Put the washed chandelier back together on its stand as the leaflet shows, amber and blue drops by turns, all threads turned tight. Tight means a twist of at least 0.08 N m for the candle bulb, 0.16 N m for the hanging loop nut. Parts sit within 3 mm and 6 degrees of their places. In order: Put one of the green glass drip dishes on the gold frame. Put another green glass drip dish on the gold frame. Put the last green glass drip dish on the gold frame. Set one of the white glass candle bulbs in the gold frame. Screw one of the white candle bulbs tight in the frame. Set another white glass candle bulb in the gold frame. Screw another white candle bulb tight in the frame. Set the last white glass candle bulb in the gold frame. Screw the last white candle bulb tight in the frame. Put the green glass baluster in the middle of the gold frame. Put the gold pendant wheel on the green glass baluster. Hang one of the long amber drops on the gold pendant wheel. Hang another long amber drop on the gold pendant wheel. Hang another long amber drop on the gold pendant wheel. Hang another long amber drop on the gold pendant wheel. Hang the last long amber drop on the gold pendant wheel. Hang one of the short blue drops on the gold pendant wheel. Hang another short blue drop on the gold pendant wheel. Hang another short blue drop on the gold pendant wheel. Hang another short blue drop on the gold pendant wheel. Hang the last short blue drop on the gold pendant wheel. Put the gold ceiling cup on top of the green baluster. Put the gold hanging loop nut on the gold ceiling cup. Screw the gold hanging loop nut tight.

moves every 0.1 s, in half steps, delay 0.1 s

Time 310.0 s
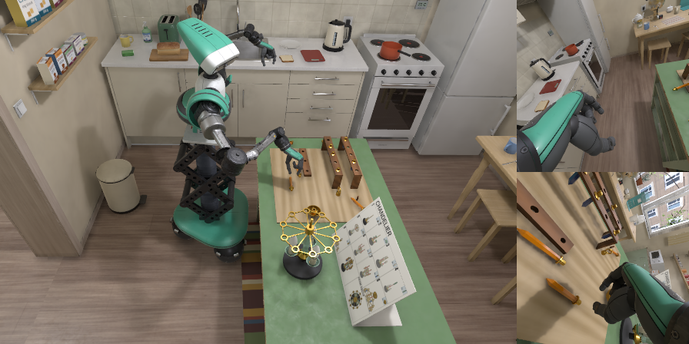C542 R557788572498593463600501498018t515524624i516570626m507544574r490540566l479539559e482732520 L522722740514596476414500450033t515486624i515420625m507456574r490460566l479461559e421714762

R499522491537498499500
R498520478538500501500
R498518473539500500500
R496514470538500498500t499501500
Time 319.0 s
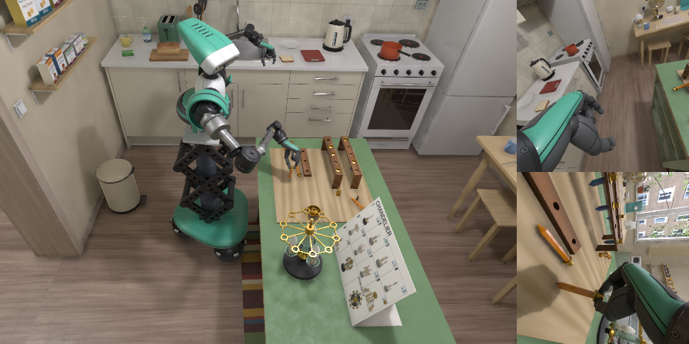C542 R556787581500574433600500500003t515532624i516557625m507545563r490543557l478541551e497740534 L522722739514596476414500450033t515486624i515420625m507456574r490460566l479461559e421714762

R507472489
R514454473
R519446457
R524434439
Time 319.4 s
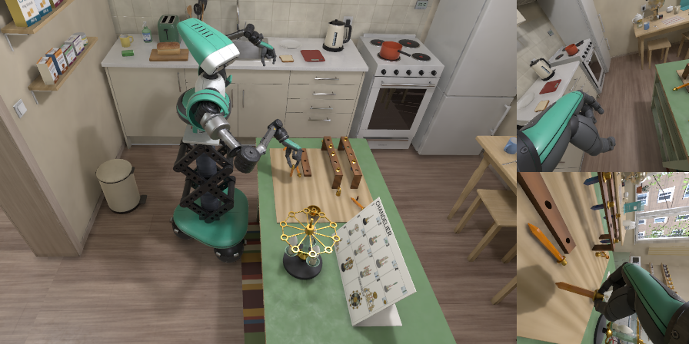C542 R558781577500574433600500500003t515532624i516557625m507545563r490543557l478541551e496736531 L522722740514596476414500450033t515486624i515420625m507456574r490460566l479461559e421714762

R526428426501500497500
R527426417499500498500
R529428411497498499500t501508498i501492497
R530430408495496499500t501509498i502490497r500500499e455456464
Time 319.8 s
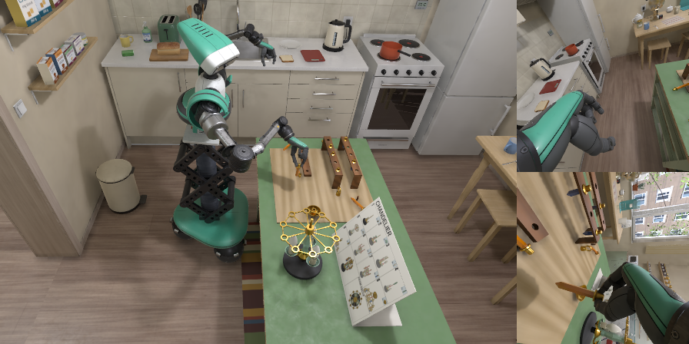C542 R563767562501574433600499500003t515532624i516557625m507545563r490543557l478541551e488728523 L522722739514596476414500450033t515486624i515420625m507456574r490460566l479461559e421714762

R530432408492496498500t501511497i502488496e458458469
R529436407492496498500t501513496i502487495
R527442405493496500500t502515495i502486494
R525442401492496498500i503485494
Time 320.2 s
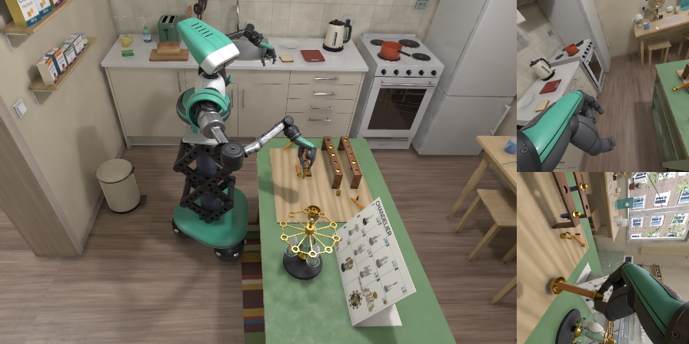C542 R569754543504571429600498503003t515533624i516556625m507545563r490543556l478541551e480721517 L522722740514596476414500450033t515486624i515420625m507456574r490460566l479461559e421714762

R525444401492496498500
R524448400492494498500
R523450398492494498500
R524452395489494497500
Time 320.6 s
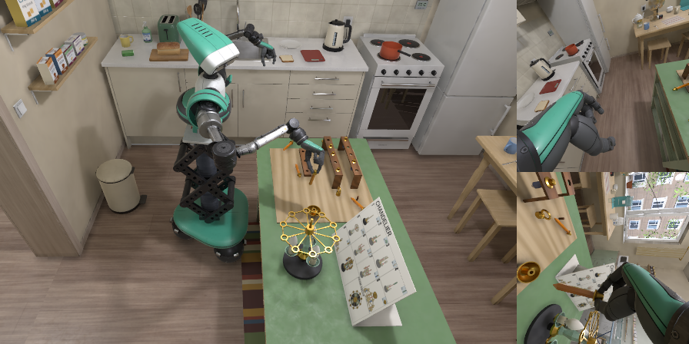C542 R575743522506567426600498507002t515533624i517556625m507545563r490543556l478541551e473717514 L522722739514596476414500450033t515486624i515420625m507456574r490460566l479461559e421714762

R524456395490496499500
R523462394492496498500
R522464392492496498500
R521468390491494496500
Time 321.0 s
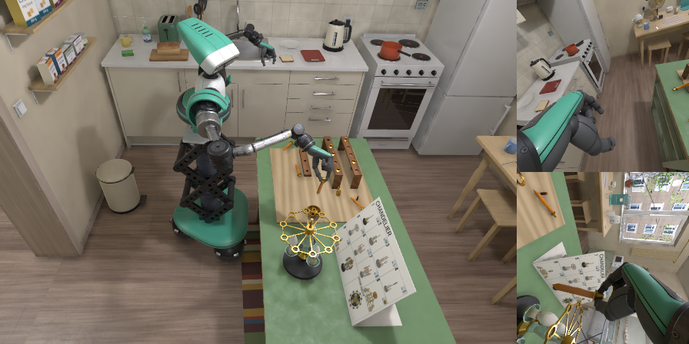C542 R580734501509562422599497510002t515533624i518556625m507545563r490543556l478541551e470716513 L522722739514596476414500450033t515486624i515420625m507456574r490460566l479461559e421714762

R519472391491494496500
R517478388492494498500
R520482388494496497500
R518488389494496497500e522494506
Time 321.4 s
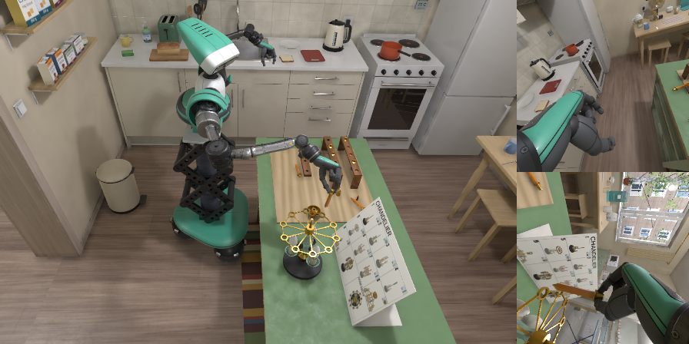C542 R583729481512558419599497513002t515533624i518556625m507545563r490543556l478541551e470716513 L522722739514596476414500450033t515486624i515420625m507456574r490460566l479461559e421714762

R516496393494496497500e527492507
R511502405
R510510422
R508514447
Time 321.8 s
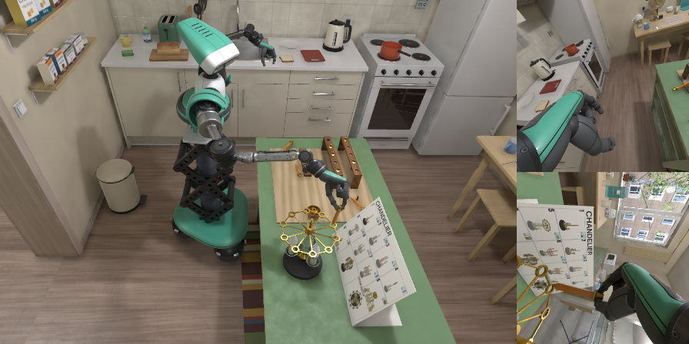C542 R586728457515555418599496515002t515533624i518556625m507545563r490543556l478541551e477715516 L522722739514596476414500450033t515486624i515420625m507456574r490460566l479461559e421714762

R505516469499500498500
R502512487
R501504497t502510497i500490496
Rt502505499i499494498
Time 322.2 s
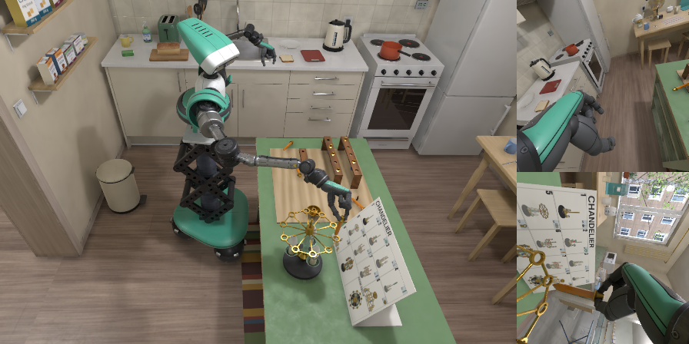C542 R587730450515554417599495515002t515533624i517556625m507545563r490543556l478541551e479716516 L522722739514596476414500450033t515486624i515420625m507456574r490460566l479461559e421714762

hold
Ri501494498
hold
hold
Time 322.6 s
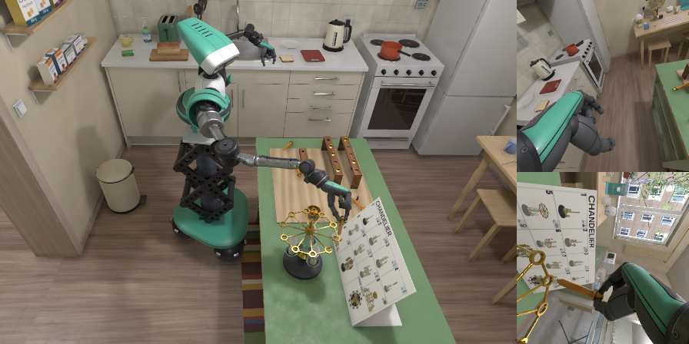C542 R587730451515554417599495515003t517532624i516556625m507545563r490543556l478541551e479716516 L522722739514596476414500450033t515486624i515420625m507456574r490460566l479461559e421714762

R501502502497500502500
R502506503493500504500
R501508506494500506500
R501508506494500506500
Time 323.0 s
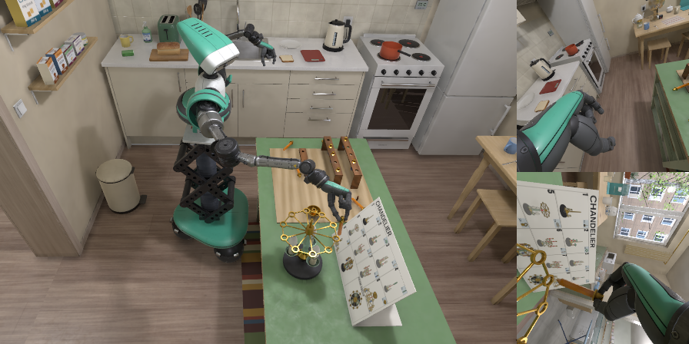C542 R588731451514552416599497515003t517532624i516556625m507545563r490543556l478541551e479716517 L522722739514596476414500450033t515486624i515420625m507456574r490460566l479461559e421714762

hold
R501502502
R500508500t500507498r500500501l501500501
R498516501
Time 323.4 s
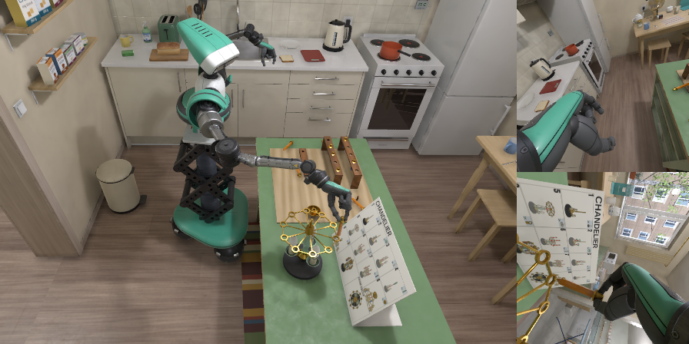C542 R588732451513551415599499515003t517532624i516556625m507545563r490543556l478541551e479716517 L522722739514596476414500450033t515486624i515420625m507456574r490460566l479461559e421714762

R498524501
R500524500
R500524500
R500520500
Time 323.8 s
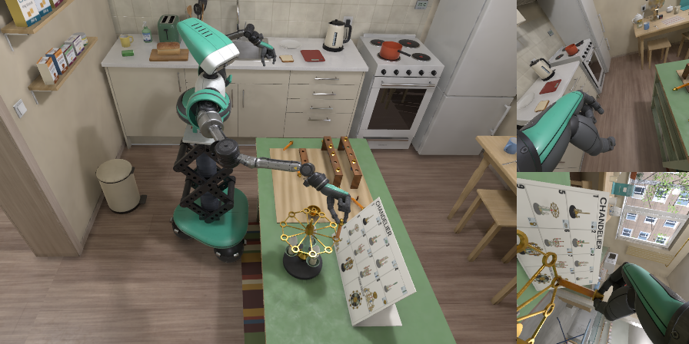C542 R588737451513551415599499515003t516532624i516557625m507545563r490543557l479541551e479717516 L522722739514596476414500450033t515486624i515420625m507456574r490460566l479461559e421714762

R500512500
hold
hold
Rt499506498
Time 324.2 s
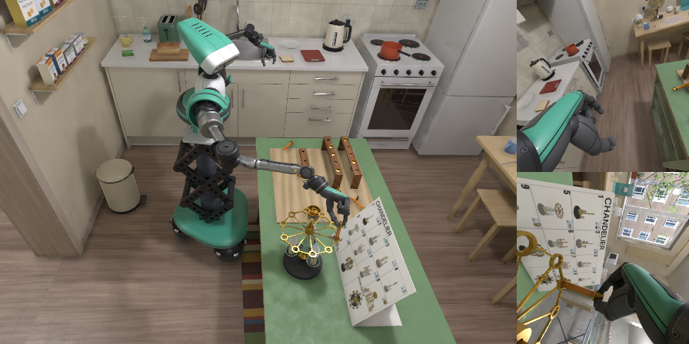C542 R588739451513551415599499515003t516533624i516557625m507545563r490543557l479541551e479718516 L522722739514596476414500450033t515486624i515420625m507456574r490460566l479461559e421714762

hold
hold
R498514501
R498530501497500499500
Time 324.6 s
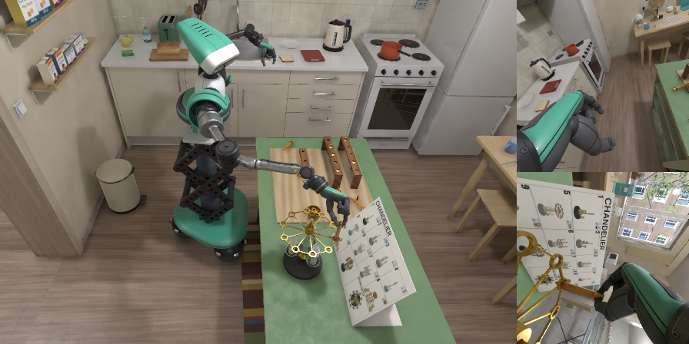C542 R588740452513551415599499515003t515532624i516557625m507545563r490543557l479541552e479718516 L522722739514596476414500450033t515486624i515420625m507456574r490460566l479461559e421714762

R497550499
R499560498
R499562498
R500556500
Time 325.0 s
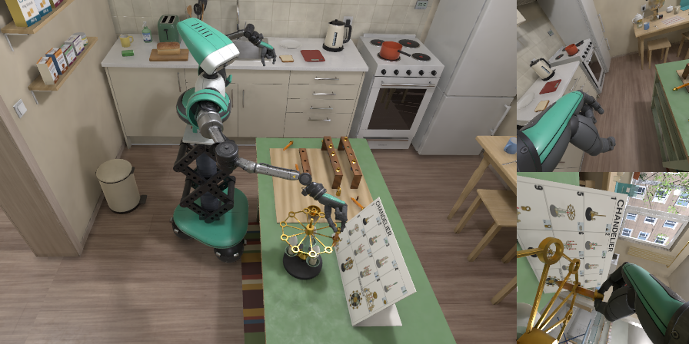C542 R588751451513550414599499515003t515532624i516557625m507545563r490543557l479541552e478721516 L522722739514596476414500450033t515486624i515420625m507456574r490460566l479461559e421714762

R498542501
R498528501
R500512500
R500504500
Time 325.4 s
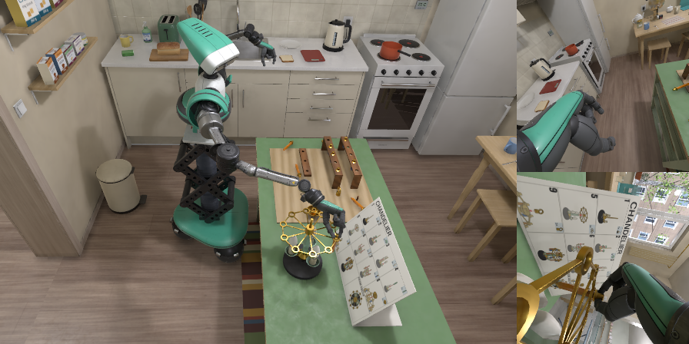C542 R587758451513550414599499515003t515532624i516557625m507545563r490543557l479541552e478723517 L522722739514596476414500450033t515486624i515420625m507456574r490460566l479461559e421714762

hold
hold
Rt500503499i500497499 L508502490499504498500t500495500i500505500
R498498501t500499500i500499500 L521508481497508499500
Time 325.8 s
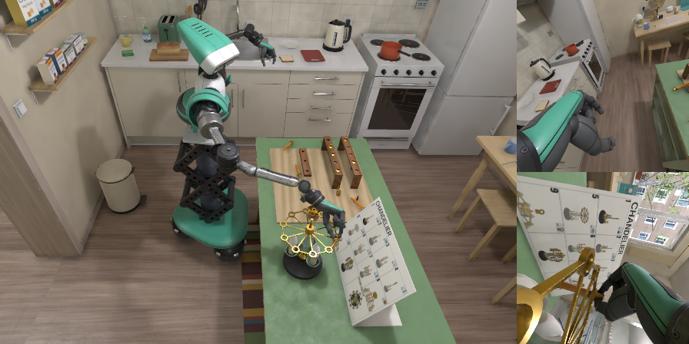C542 R588758451513550414599499515003t515532624i516557625m507545563r490543557l479541552e479723517 L522722739514596476414500450033t515486624i515421625m507456574r490460566l479461559e421714762

R500488507i500501500 L535520465495512499500t500495500i500505500
R497474515t500498500i500502500 L546532456494516497500t500496500i500504500
R495458526t500498500i500502500 L555544444490522494500t500496500i500504500
R485448534505502501500t500497500i500503500 L561554438487528494500t500499500i500501500
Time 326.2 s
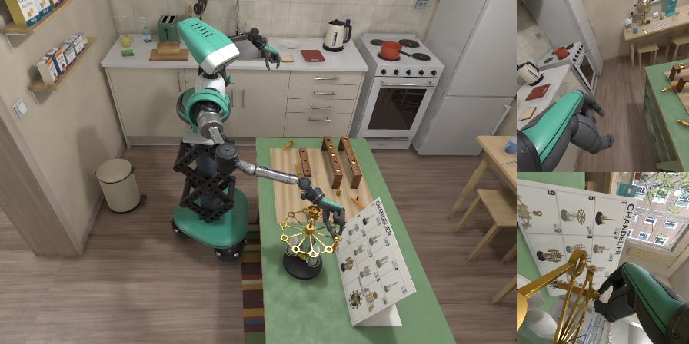C542 R587754453513550414599499515006t515531624i516558625m507545563r490543557l479541552e477722516 L530727732512595471409499458024t515480625i515427625m507456574r490460566l479461559e426713764

R475442547515508503500t500494500i499509500m500500503r500498503l500499503 L564564435487532494500t501491498i502509499m500500498r500500499l500500499
R465440558525512504500t500496501m500498507r500497504 L564570435485532495500t500499500i500501500m499500500r499500500l500500501
R456440568532516502500m500499504r500497504 L562574436483532494500t501492499i501507499m500500499r500500499l500500499
R452442572534518503500i500503500m499498505r500500505l501498503 L559578435483534494500t499503501i499497501m500500501r500500501l500500501
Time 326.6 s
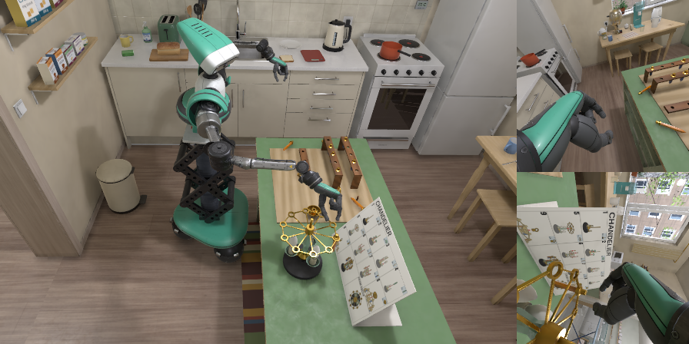C542 R580742465507562422600499508015t515525624i515567625m507543568r490540561l478540554e470717513 L544742716507591458402499482016t516475624i516431625m506456573r490460566l478461559e439712767

R450446573536518502500i500501500m499499504l501498503 L556582437484536496500m500500501
R452450572536518502500r500501503l501498503 L554584438482536497500i499497501
R453456570538518501500m500500502r500500502l500500502 L553586441481534500500
R454460571538518501500m500501502 L552588442481534500500
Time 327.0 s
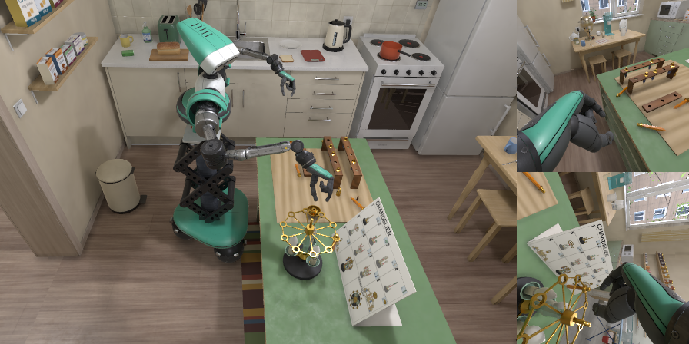C542 R570732481499579439600499496015t515525625i515568625m506542572r490540565l479538558e465714512 L555759703496585447400499507019t515477625i515429626m506456574r490460566l478461560e455714767

R451464571537518499500 L549592441481534500500
R452466572536518498500l500500501 L546594440482534501500
R452470572537518497500m500501501 L543596442483532503500e595544465
R452472572536518495500 L538598443481532504500e592552455
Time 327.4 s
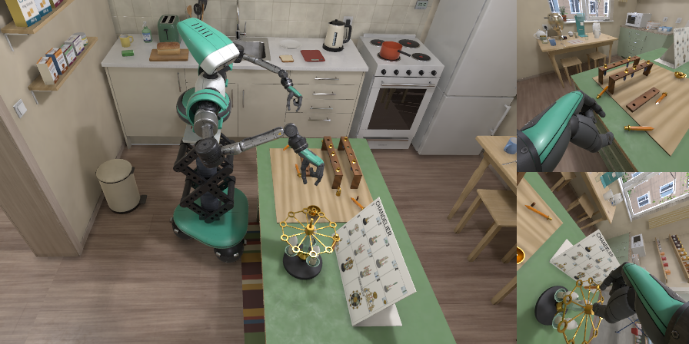C542 R560726496494592460599499484015t515525625i515568625m506543574r490540566l479539559e460712511 L564777691481578440405500530019t515477625i515429626m506456574r490460566l478461560e475722762

R449476572536520495500 L533598446484530505500
R449478574537520492500 L527594447484528505500
R447482575537518492500 L518582452489524504500
R443484577536518490500 L509570460490518503500
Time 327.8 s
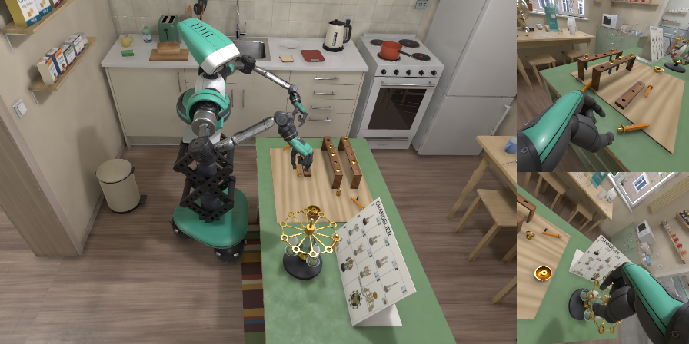C542 R550722512496599484596499472016t515525625i515568625m506544574r490540566l479538559e452710510 L569796680465570438413500549019t515477625i515429626m506456574r490460566l478461560e491735750

R440488579536518490500e448498498 L503550470495512503500
R438490580535518489500 L497534479
R436496580532518488500 L496514489500502500500
R434502576531516489500
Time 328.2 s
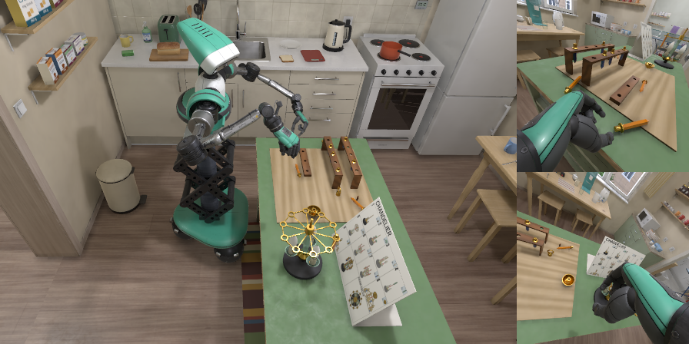C542 R538720528504600506592499460016t515525625i515568625m506544574r490540566l479538559e440710511 L568804676460568438416500554019t515477625i515429626m506456574r490460566l478461560e494741744

R438504564528514488500 L500500500
R446504550523510491500
R456504531518508494500
R467502515511506496500
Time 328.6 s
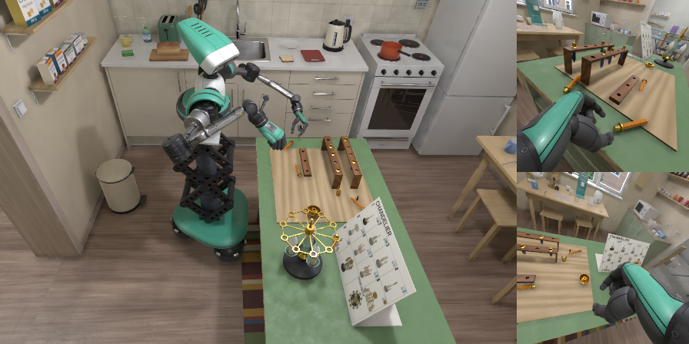C542 R527721540511597521588500453016t515525625i515568625m506544574r490540566l479538559e426711514 L568804676461568438416500554019t515477625i515429626m506456574r490460566l478461560e494741744

R482500506
hold
hold
hold
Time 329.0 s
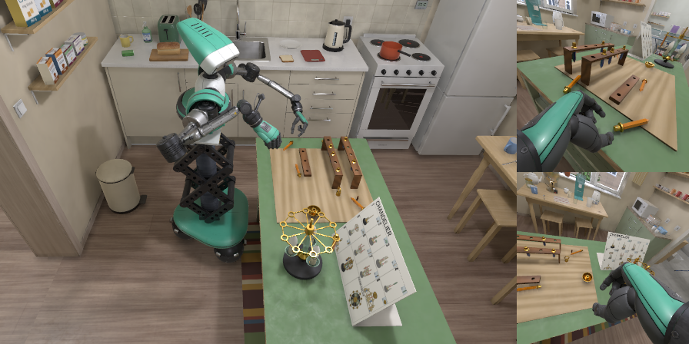C542 R524721540513596523587500451016t515525625i515568625m506544574r490540566l479538559e423711515 L568804676461568438416500554019t515477625i515429626m506456574r490460566l478461560e494741744

hold
L494506494
L490514487500502500500
L484524477
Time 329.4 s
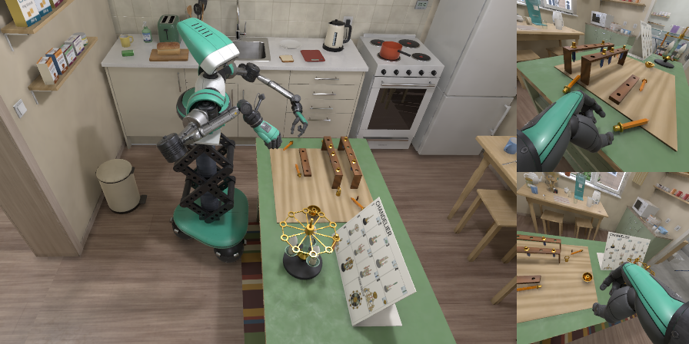C542 R524721540513597523587500451016t515525625i515568625m506544574r490540566l479538559e423711515 L567806674460568438416500554019t515477625i515429626m506456574r490460566l478461560e494741744

L484528472
L482528473
L484526477499500498500
L487520482
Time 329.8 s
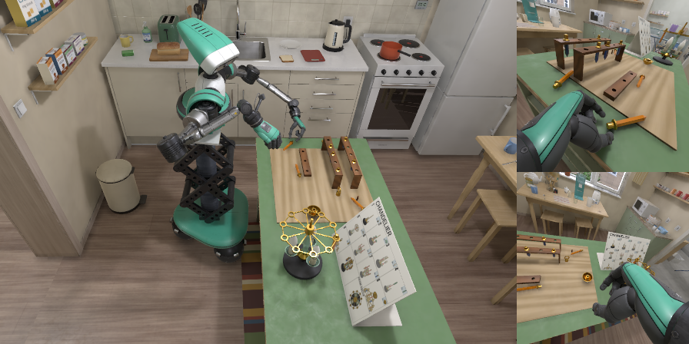C542 R524721540513597523587500451016t515525625i515568625m506544574r490540566l479538559e423711515 L564811669460568438416500555019t515477625i515429626m506456574r490460566l478461560e494744742

L491514484
hold
hold
hold
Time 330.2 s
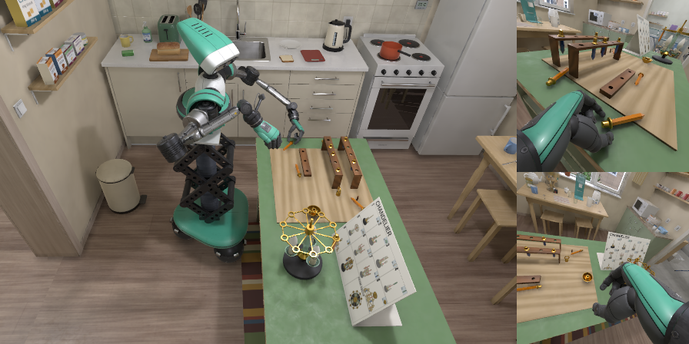C542 R524721540513597523587500451016t515525625i515568625m506544574r490540566l479538559e423711515 L563813667460568438416501555019t515477625i515429626m506456574r490460566l478461560e494746742

hold
L500500500
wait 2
Lt500493500i500506500
hold
Li500507500
Lt500495500i500507500
Lt500496500i501507500
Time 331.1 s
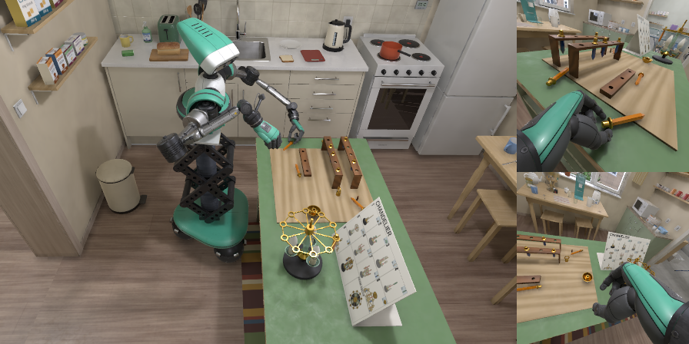C542 R524721540513597523587500451016t515525625i515568625m506544574r490540566l479538559e423711515 L563813667460568438416501555010t515470625i515436626m506456574r490460566l478461560e494746742

Lt500495500i501507500
Lt500495500i501507500
Lt500499499i500503499
Lt500493498i501509497m500500499r500500499l501500499
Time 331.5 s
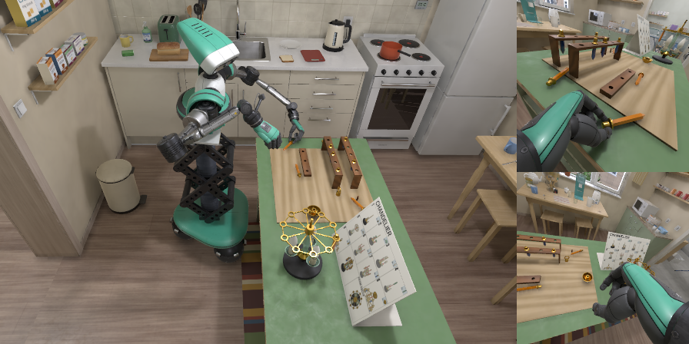C542 R524721540513597523587500451016t515525625i515568625m506544574r490540566l479538559e423711515 L563813667461568438416501555003t515467625i516442627m506456574r490460566l478461560e494746742

Lt501486495i502514494m500500497r500500497l501500497
Lt502481493i503517493
Lm500500497r500500497l501500497
Lt502482494i503517493m500500497r500500497l501500497
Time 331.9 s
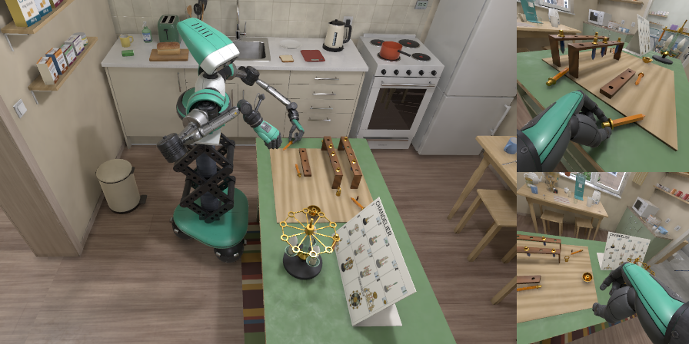C542 R524721540513597523587500451016t515525625i515568625m506544574r490540566l479538559e423711515 L563813667460568438416501555002t515466624i516443626m506456572r490460564l479461557e494746742

Lm500500497r500500497
L500496500503500498500m500500497r500500497l500500498
L498492501507500496500m500500497r500500497l500500498
L500488500510500494500
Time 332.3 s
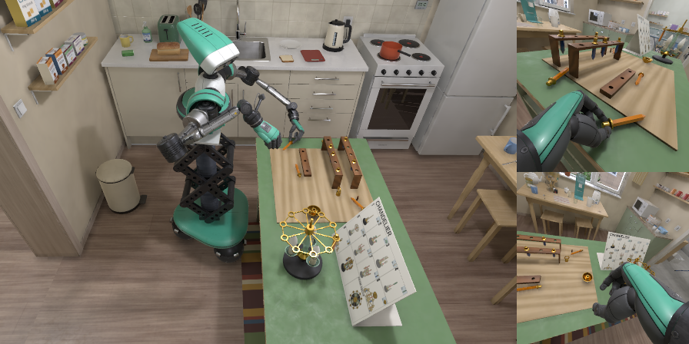C542 R524721540513597523587500451016t515525625i515568625m506544574r490540566l479538559e423711515 L563813667461569439416501555002t515466624i516443626m506456568r491460560l479461554e493745743

L499486498512500493500m500500497r500499498l500499498e504472514
L498480497514502489500
L497476495518502487500
L496472493523500484500m500499497r499499499l500499499
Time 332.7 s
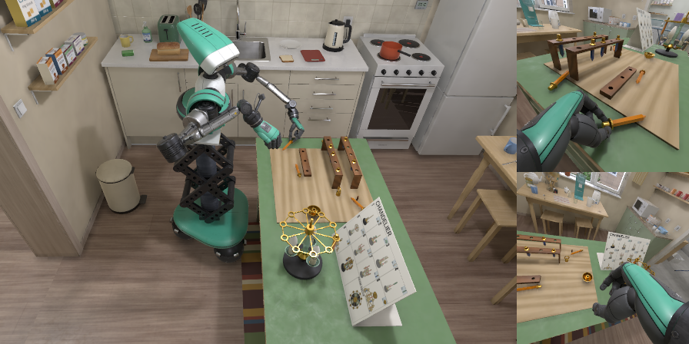C542 R524721540513597523587500451016t515525625i515568625m506544574r490540566l479538559e423711515 L563811667464576445416501555002t515466624i516443626m506456565r491460558l479460552e494740745

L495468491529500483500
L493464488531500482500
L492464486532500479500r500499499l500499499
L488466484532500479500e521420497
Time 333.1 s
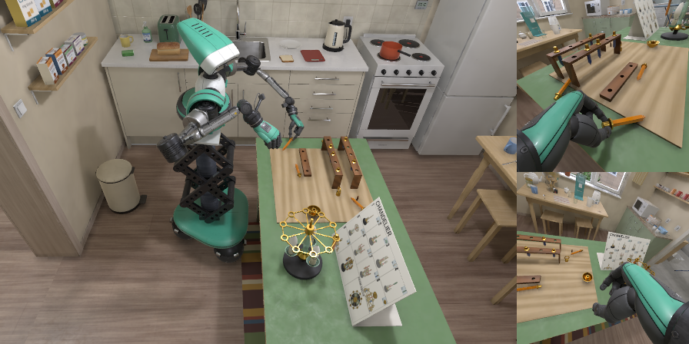C542 R524721540513597523587500451016t515525625i515568625m506544574r490540566l479538559e423711515 L562804666476589463417500555002t515466624i516443626m506455563r490459557l478459551e496726748

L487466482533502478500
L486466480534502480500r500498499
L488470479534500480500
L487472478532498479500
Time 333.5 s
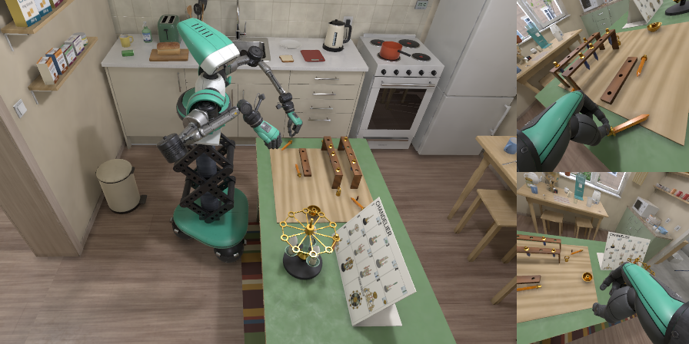C542 R524721540513597523587500451016t515525625i515568625m506544574r490540566l479538559e423711515 L560798663489598484417500556000t515460623i517450623m506455562r490457556l478458551e499714746

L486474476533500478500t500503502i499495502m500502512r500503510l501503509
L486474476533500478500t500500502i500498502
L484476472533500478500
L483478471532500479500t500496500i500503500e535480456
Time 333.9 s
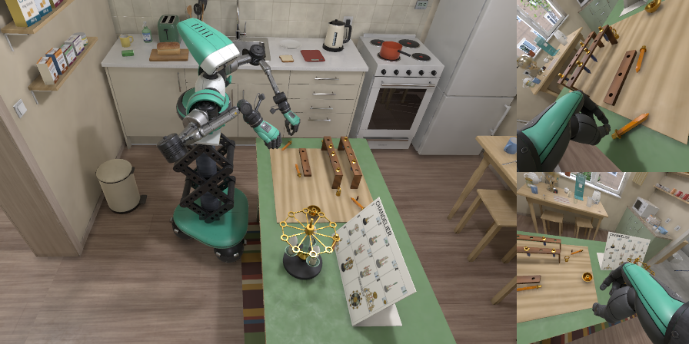C542 R524721540513597523587500451016t515525625i515568625m506544574r490540566l479538559e423711515 L557793660502600505417499556000t515461624i517447625m506457571r490460563l479461557e502713743

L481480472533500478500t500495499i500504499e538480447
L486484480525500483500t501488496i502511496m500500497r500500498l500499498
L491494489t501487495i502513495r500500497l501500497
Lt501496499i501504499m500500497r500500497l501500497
